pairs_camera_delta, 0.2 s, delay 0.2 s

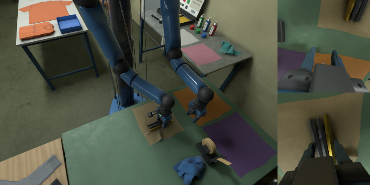R 145 189 917, -1 63 78, 43 71 -56, 55. L 326 150 884, -1 62 78, -43 -71 56, 46. Base. Camera 1007, 2 -63 -78

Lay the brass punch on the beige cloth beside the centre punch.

R: position x=+0 y=-8 z=-9 rotation rx=+0.0 ry=+0.1 rz=+0.2 grip=+8 | L: position x=-3 y=+1 z=-1 rotation rx=-0.2 ry=-4.6 rz=-6.0 | base forward=+0 left=+0 turn_left=+0.0
